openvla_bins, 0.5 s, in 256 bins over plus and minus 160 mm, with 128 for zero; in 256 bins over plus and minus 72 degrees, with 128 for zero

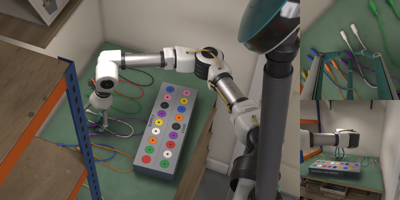R -216 96 1786, -24 61 76, 97 8 24, 26, tips 0 -20 199, 17 10 200, -17 10 200. Base. Camera 1486, -1 -61 -79

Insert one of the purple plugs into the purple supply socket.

124 129 129 127 120 134 19 128 132 126 122 125 126 135 124 126 128 128 128
